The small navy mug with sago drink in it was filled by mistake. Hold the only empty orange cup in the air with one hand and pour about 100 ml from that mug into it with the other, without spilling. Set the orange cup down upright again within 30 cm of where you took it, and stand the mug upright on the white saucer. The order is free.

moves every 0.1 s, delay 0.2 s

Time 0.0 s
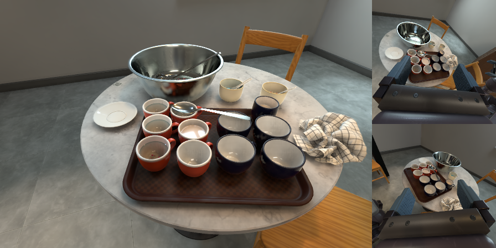C541 R603515291422519560551463578094e636588235 L464484289542529586590477464094e367476212

hold
R498499501498499501500 L497498502501501500500
R495498502495497502500 L493496504503502500500
R488495506490494504500 L484495509505505498500
R480491511484492507500 L474494515507508497500
R470486520480490510500 L465498519509510496500
R462480528477488513500 L460505520510510494500
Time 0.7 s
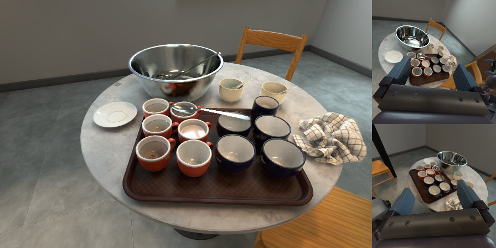C541 R600514293418521553548474584094e638585236 L460482292546524585588478458094e364481211

R457476535477488514500 L463513518508510493500
R454474540478490514500 L469519515506510493500
R456476543481493513500 L478520512504508494500
R459479543484496512500 L485520510503506495500
R463482541486497510500 L490519509502505495500
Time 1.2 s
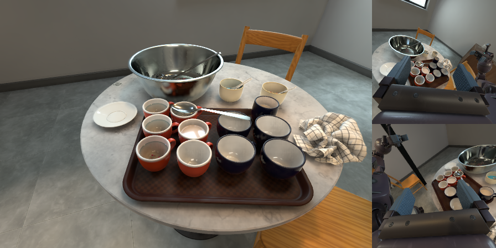C541 R576501313405516526529523593094e649562255 L441489301564505577576476439094e355503202

R467486537489499508500 L494517507502504496500
R470489534490500507500 L496515506501503497500
R472491533491500506500 L498514506501503497500
R473493533492501505500 L500515507500503497500
R473495534492502505500 L502517508500503497500e495518513
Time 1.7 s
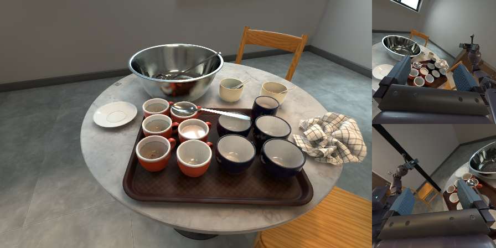C541 R560495330402508520522545587094e649547269 L437497305569499573570473434094e354507203

R473497534492502504500 L505517508500504497500
R471500537492502503500 L508520509499504496500
R471502537492503503500e490458520 L510521510498503496500
R477504531493504502500 L511518508498502497500
R483504523495504500500 L511514506499501498500
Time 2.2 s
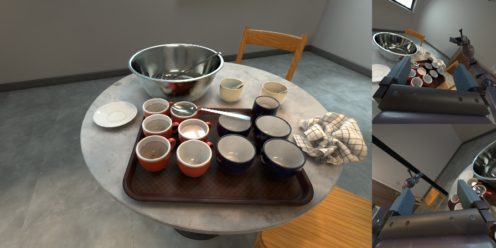C541 R545494349402505522520559578094e646530281 L440506309573495568563468430094e352519210

R485505521495504500500 L510513506499501498500
R485507522495505499500 L510514508499501498500
R485510522495505499500e488500519 L513515508498501498500
R485510522495505498500e487507521 L516515508498501498500
R483515525494506497500e485505522 L518517509498500499500e504497523
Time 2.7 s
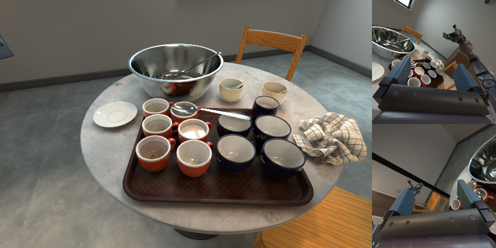C541 R535497363405508529527567569094e640517291 L447514314574493567560463429094e353523220

R482518526494508496500 L521519510497500499500e505497527
R484524526493509494500 L526521509496499499500e507499533
R487529527492511492500 L532524510496498500500e510501539
R490535527492512490500 L536528510495497501500
R494537524492514489500 L540530509495496502500
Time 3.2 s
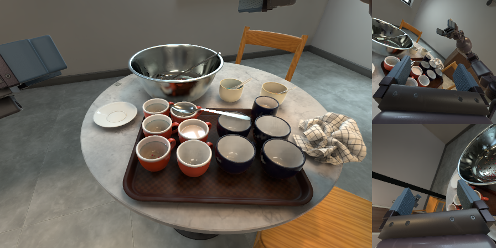C541 R526509376411521540542572555094e632516301 L460525319573495568560458432094e356523236

R500542520492515487500 L544533506494494504500
R505545517493517485500 L546536504494491506500
R512547513493518483500 L545537500494489509500
R519548508493519482500 L543538494493488511500
R528549503494521480500 L538538490493485513500
